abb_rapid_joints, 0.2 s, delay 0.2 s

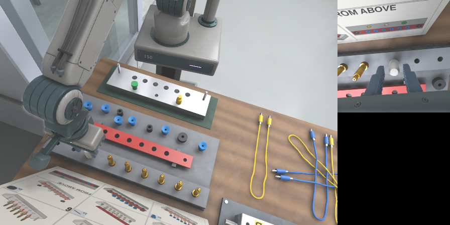R joints 9 40 -3 80 2 60 -5, 642 -117 57, 0 0 -100, -14 -99 0, 34. Torso joints 474. Camera 812 80 588, -53 -2 -85, -18 98 9
MoveAbsJ [9.4,40.1,-3.1,80.4,2.2,59.7,-5.0], vmax, fine, tool0;
g_MoveTo 33.6;
Set_torso [474.4];

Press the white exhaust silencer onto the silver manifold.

MoveAbsJ [9.5,41.3,-3.0,81.3,2.3,57.4,-5.0], vmax, fine, tool0;
